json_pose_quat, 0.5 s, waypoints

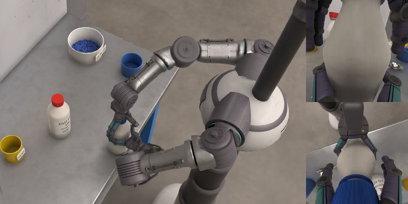R 328 113 132, 1 -1 -100, 22 98 0, 83, tips 0 -49 96, 8 48 96, -8 49 96. L 340 107 92, 97 -24 -6, -24 -97 0, 55, tips 0 32 95, 8 -34 96, -8 -34 97. Camera 32 814 1335, 17 -57 -81, -89 -44 13
{"right": {"position": [0.328, 0.113, 0.132], "rotation": [0.007, 0.111, 0.994, -0.002], "gripper": 0.083, "thumb": [0.000, -0.049, 0.096], "index": [0.008, 0.048, 0.096], "middle": [-0.008, 0.049, 0.096]}, "left": {"position": [0.340, 0.107, 0.092], "rotation": [0.081, 0.724, -0.090, 0.679], "gripper": 0.055, "thumb": [0.000, 0.032, 0.095], "index": [0.008, -0.034, 0.096], "middle": [-0.008, -0.034, 0.097]}}

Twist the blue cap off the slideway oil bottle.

{"right": {"position": [0.331, 0.112, 0.159], "rotation": [0.002, 0.108, 0.994, -0.002], "thumb": [0.000, -0.048, 0.096], "index": [0.008, 0.049, 0.097], "middle": [-0.008, 0.049, 0.097]}, "left": {"position": [0.341, 0.108, 0.088], "rotation": [0.089, 0.725, -0.098, 0.676], "gripper": 0.041, "thumb": [0.000, -0.008, 0.079], "index": [0.008, 0.004, 0.086], "middle": [-0.008, 0.004, 0.086]}}
